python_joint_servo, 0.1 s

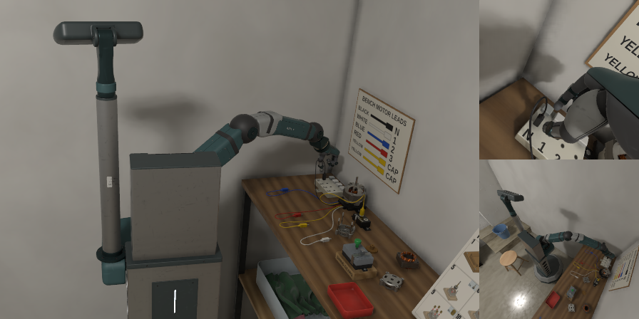R joints 64 51 57 29 17, 418 -687 87, 21 -3 -98, 21 -97 8, 13, tips 15 27 124, 15 67 125, 6 43 74. Torso joints 510. Base. Camera -1345 159 943, 88 -24 -40, -23 -97 7
arm.servo_j([1.121, 0.897, 0.994, 0.506, 0.293])
arm.gripper.move(0.013)
arm.move_thumb(0.015, 0.027, 0.124)
arm.move_index(0.015, 0.067, 0.125)
arm.move_middle(0.006, 0.043, 0.074)
torso.move(0.510)
base.move(0.000, 0.000, 0.000)

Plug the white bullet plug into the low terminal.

arm.servo_j([1.107, 0.785, 1.131, 0.455, 0.142])
arm.gripper.move(0.014)
arm.move_thumb(0.015, 0.026, 0.124)
arm.move_index(0.015, 0.068, 0.125)
arm.move_middle(0.006, 0.044, 0.073)
